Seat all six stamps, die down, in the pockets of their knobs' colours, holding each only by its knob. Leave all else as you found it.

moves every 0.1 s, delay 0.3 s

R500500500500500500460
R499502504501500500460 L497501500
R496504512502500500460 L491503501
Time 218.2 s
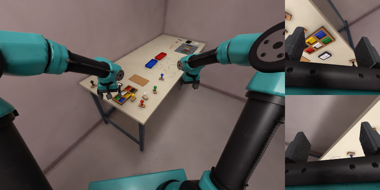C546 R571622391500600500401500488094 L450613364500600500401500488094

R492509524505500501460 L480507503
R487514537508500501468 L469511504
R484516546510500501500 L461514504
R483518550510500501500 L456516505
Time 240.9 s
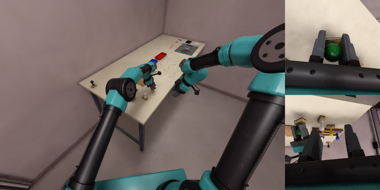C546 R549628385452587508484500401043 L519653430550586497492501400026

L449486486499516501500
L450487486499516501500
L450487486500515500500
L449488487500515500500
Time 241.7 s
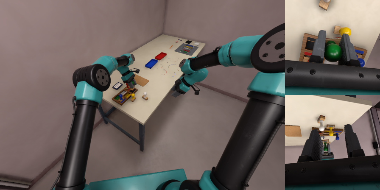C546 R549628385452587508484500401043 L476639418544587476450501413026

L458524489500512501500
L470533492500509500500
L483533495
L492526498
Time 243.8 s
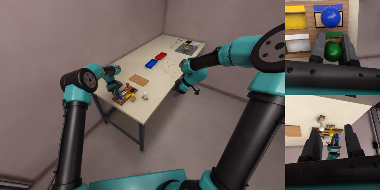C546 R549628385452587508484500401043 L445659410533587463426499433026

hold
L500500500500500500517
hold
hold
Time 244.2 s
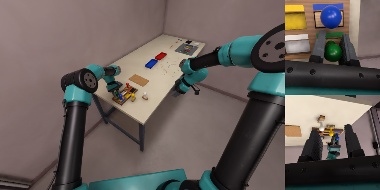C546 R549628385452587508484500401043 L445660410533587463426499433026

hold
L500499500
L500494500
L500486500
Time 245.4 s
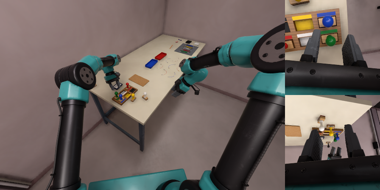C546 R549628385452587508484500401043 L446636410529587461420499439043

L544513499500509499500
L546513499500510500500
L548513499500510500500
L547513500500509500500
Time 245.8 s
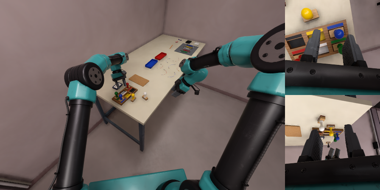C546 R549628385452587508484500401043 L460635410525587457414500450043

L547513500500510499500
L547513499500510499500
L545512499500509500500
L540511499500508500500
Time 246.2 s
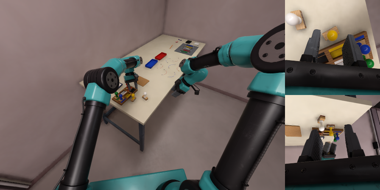C546 R549628385452587507484500401043 L481641409518587453407499463043

L529508500500506499500
L518505500500504499500
L508502500
hold
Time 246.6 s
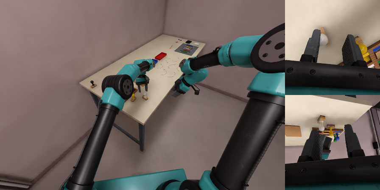C546 R549628385452587508484500401043 L500646409512587451403500476043

hold
L500505501
L500510501
L499518502
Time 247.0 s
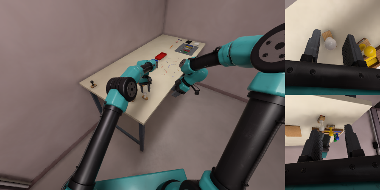C546 R549628385452587508484500401043 L503647409511586451402500479043

L499523502
L499524501
L500519500
L500513500
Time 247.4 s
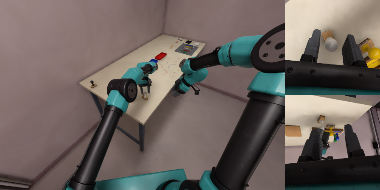C546 R549628385452587508484500401043 L503653410511586451402500479043

L500509500
L500504500
hold
L500500500500500500469
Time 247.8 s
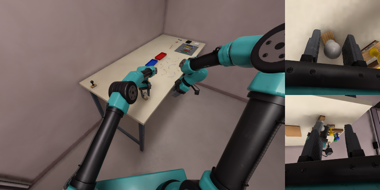C546 R549628385452587508484500401043 L502660410511586451402500479043

hold
hold
hold
hold
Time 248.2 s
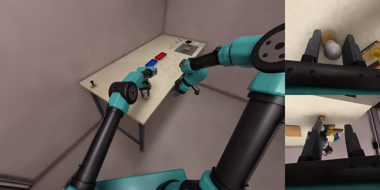C546 R549628385452587508484500401043 L502661410511586451402500479037

hold
L500499500
L500493500500502500500
L499486500500506500500
L496478501500511500500
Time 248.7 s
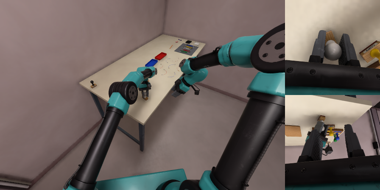C546 R549628385452587508484500401043 L502661410511586451402500479026

L493474501500515501500
L489472502500517500500
L485475504500518500500
L479479506500518500500
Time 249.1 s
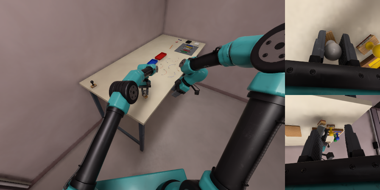C546 R549628385452587508484500401043 L501654410505587450400500491026

L475484507500517501500
L471490508500517500500
L471495508500518500500
L470500508500518500500
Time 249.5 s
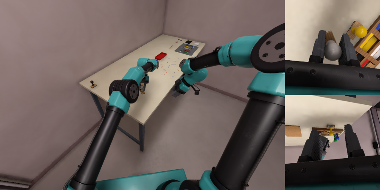C546 R549628385452587508484500401043 L494643412492587451402500517026

L470503509500518501500
L470505509500518501500
L470506509500518500500
L470507509501518500500
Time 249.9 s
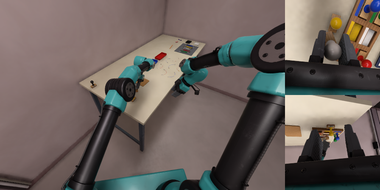C546 R549628385452587508484500401043 L480642416479587455410501543026

L472508509501517500500
L472509509500517500500
L471510509500518500500
L473511509500518500500
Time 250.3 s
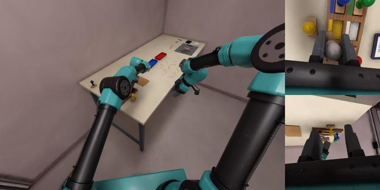C546 R549628385452587508484500401043 L467645420467587462425500566026

L474513508500517500500
L479515507501516500500
L484515505501513500500
L491511503500509500500
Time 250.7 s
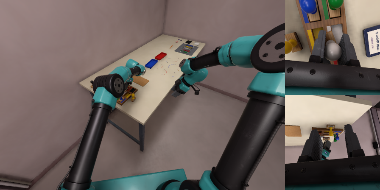C546 R549628385452587508484500401043 L455649424458586472445501584026

L497505501
hold
L500500500
hold
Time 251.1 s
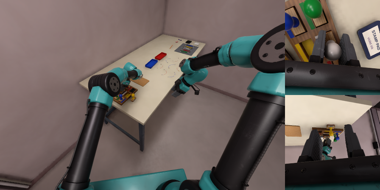C546 R549628385452587508484500401043 L449655425454587480460500592026

hold
L501501500500501500500
L502503500
L502504500501501499500
L501504500
L500504500
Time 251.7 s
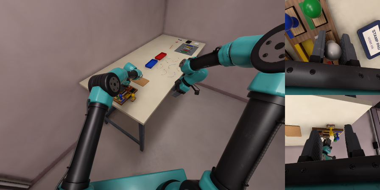C546 R549628385452587508484500401043 L449655425454587480461500592026

L500505500
L500505500
L500505500
L500504500
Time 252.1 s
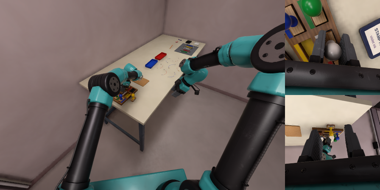C546 R549628385452587508484500401043 L450657425455587481461500592026

L500504500
L500504500
hold
hold
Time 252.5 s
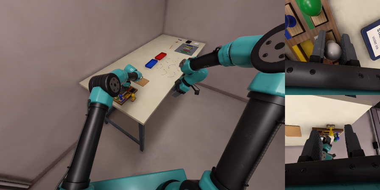C546 R549628385452587508484500401043 L450659425455587481461500592026

L500500500
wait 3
L500500500500500500517
hold
hold
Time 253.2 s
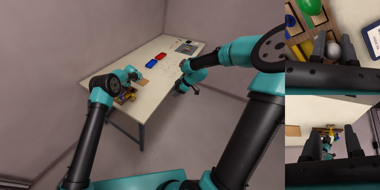C546 R549628385452587508484500401043 L450659425455587481461500592026

hold
L500498500
L500491500500502500500
L499481501500505500500
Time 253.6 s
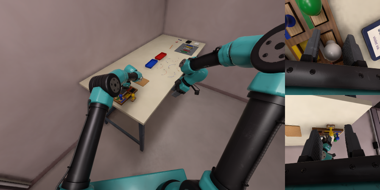C546 R549628385452587508484500401043 L450659425455587481461500592043

L498468502500509500500
L494463503500512500500
L487470506500512500500
L476481509500513500500
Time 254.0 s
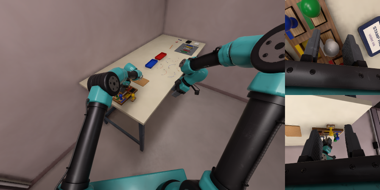C546 R549628385452587508484500401043 L450653426454587484466500594043

L464492513500514500500
L454497517500515500500
L452502518500516500500
L451500519500517500500
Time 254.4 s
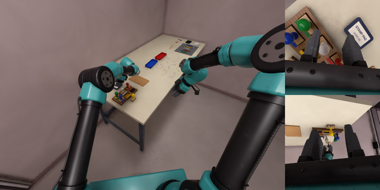C546 R549628385452587508484500401043 L442642429451587493486500599043

L451500519500517501500
L451500519501516501500
L452500518501516500500
L452500518500516500500
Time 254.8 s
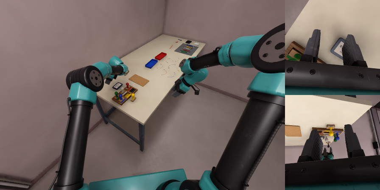C546 R549628385452587508484500401043 L420642437451587505510500599043

L452501519500517500500
L453501519501517500500
L453500518501516500500
L458503516501515500500
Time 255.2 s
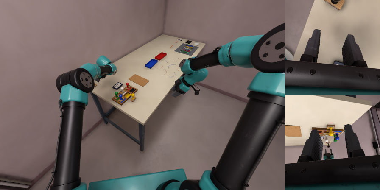C546 R549628385452587508484500401043 L399642445453587516534501594043

L471510512501512500500
L484514507501508500500
L494511503500505500500
L499505501
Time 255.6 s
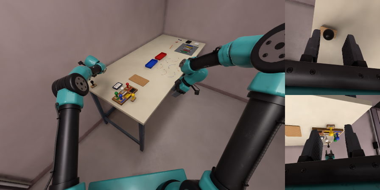C546 R549628385452587508484500401043 L380643452459587528555500583043

L500502500
hold
hold
hold
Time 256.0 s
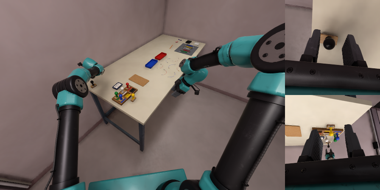C546 R549628385452587508484500401043 L377647453460587530560500580043

L500505500
L500511499
L501519498
L501524498
L501525499
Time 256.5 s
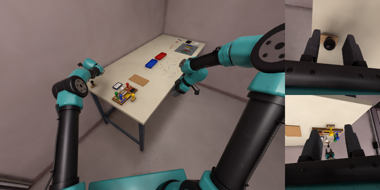C546 R549628385452587508484500401043 L377648453460587530560500580043

L500519500
L501514500
L500509500
hold
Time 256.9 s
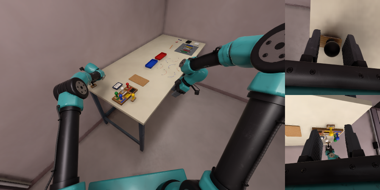C546 R549628385452587508484500401043 L378658453460587530560500580043

hold
L500500500500500500469
hold
L500500500
